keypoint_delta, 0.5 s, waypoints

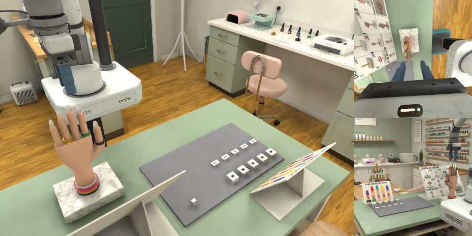R -253 264 501, 0 100 0, -58 0 81, 40. Base. Camera 1478, 0 58 81, 100 0 0

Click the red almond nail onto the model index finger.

R434473552503500498498500505 B500500500
